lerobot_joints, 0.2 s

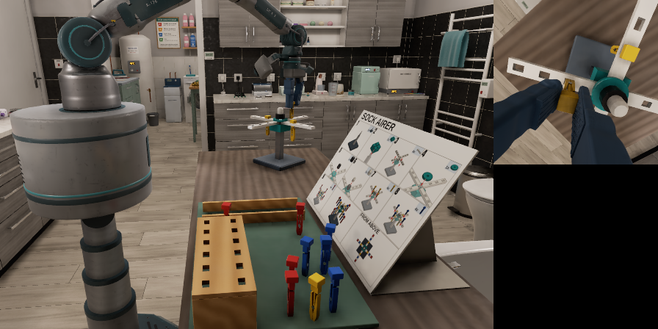R joints -3 56 65 0 60 -102, 731 36 227, -2 0 -100, -97 -26 2, 18. Torso joints 337. Base. Camera -20 -1060 413, 43 85 -31, 89 -46 -1
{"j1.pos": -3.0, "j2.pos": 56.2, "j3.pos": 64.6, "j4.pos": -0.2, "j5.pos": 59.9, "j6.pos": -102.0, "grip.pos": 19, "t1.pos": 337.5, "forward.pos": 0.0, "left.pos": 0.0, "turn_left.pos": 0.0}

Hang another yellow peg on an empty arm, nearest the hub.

{"j1.pos": -3.1, "j2.pos": 58.2, "j3.pos": 65.3, "j4.pos": -0.5, "j5.pos": 56.9, "j6.pos": -101.7, "grip.pos": 0, "t1.pos": 337.5, "forward.pos": -0.1, "left.pos": 0.0, "turn_left.pos": 0.0}
